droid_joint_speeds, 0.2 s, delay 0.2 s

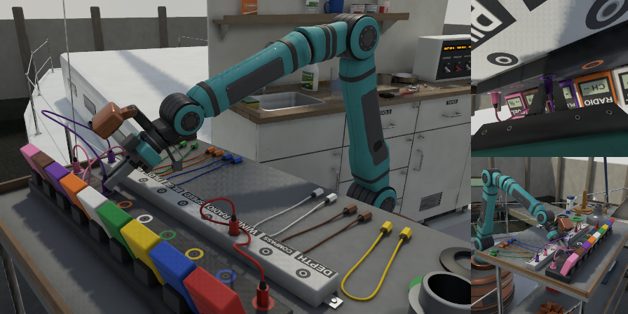R joints 32 13 97 -9 16 10, 812 -482 59, 65 -46 -60, 57 82 -1, 15. Camera 1389 132 436, -83 -42 -37, -46 89 0

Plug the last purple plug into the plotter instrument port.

[0.00, 0.00, -0.02, 0.02, 0.02, -0.02, 1.00]
